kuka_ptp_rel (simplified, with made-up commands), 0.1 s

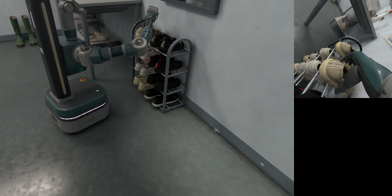R joints 100 37 -65 69 101 -80 -48, 655 -122 583, 34 -3 -94, 21 98 4, 88, tips 8 -10 123, 21 94 126, 4 93 126, -13 93 122, -28 95 107. Torso joints 50. Base. Camera -486 -1279 1057, 58 59 -57, 73 -69 2

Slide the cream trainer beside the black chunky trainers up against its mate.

PTP_REL {A1 -0.58, A2 0.01, A3 0.00, A4 -0.02, A5 -0.21, A6 0.42, A7 -0.31}
GRIP(87.7)
